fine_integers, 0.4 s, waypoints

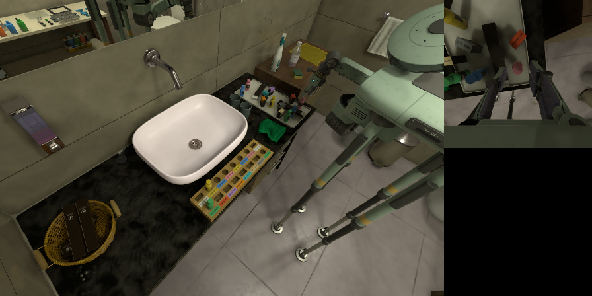R 536 -186 123, 21 1 -98, 4 -100 0, 44. Base. Camera 38 905 864, 46 -42 -78, -60 -80 7
53557,-18642,12275,-31208,-600,-3278,4364,0,0,0

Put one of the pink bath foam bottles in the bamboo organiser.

53559,-18629,11029,-31208,-595,-3276,4365,-1,15,1
